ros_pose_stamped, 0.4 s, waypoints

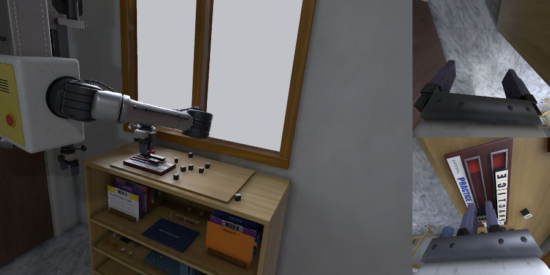R 403 -99 891, 0 0 -100, 99 13 0, 19. L 278 353 694, 0 0 -100, 0 -100 0, 94. Base. Camera -394 -975 1326, 79 54 -29, 58 -81 6
right_pose: {position: {x: 0.4032, y: -0.0986, z: 0.8909}, orientation: {x: -0.661, y: -0.751, z: 0.001, w: 0.002}}
right_gripper: {position: 0.0189}
left_pose: {position: {x: 0.2779, y: 0.3532, z: 0.6941}, orientation: {x: -1.000, y: 0.000, z: 0.000, w: 0.001}}
left_gripper: {position: 0.0940}
base: {forward: 0.0000, left: 0.0000, turn_left: 0.000}

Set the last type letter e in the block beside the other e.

right_pose: {position: {x: 0.4028, y: -0.0975, z: 0.8701}, orientation: {x: -0.658, y: -0.753, z: 0.001, w: 0.000}}
right_gripper: {position: 0.0000}
left_pose: {position: {x: 0.2777, y: 0.3525, z: 0.6937}, orientation: {x: -1.000, y: 0.000, z: 0.000, w: 0.000}}
